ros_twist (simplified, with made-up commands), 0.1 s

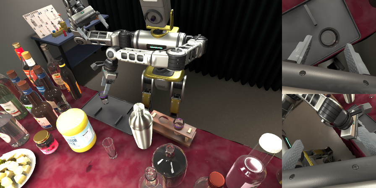R 281 -250 364, 32 75 -58, 83 -52 -20, 110. L 405 -205 110, 28 -34 -90, -77 -64 0, 65. Base. Camera 965 272 694, -66 -31 -68, -35 93 -9

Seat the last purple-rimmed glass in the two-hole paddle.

right_twist: {linear: {x: 0.000, y: 0.000, z: 0.000}, angular: {x: 0.00, y: 0.00, z: 0.00}}
right_gripper: {position: 0.110}
left_twist: {linear: {x: 0.028, y: -0.032, z: -0.076}, angular: {x: 0.00, y: 0.00, z: 0.00}}
left_gripper: {position: 0.065}
cmd_vel: {linear: {x: 0.000, y: 0.000}, angular: {z: 0.00}}
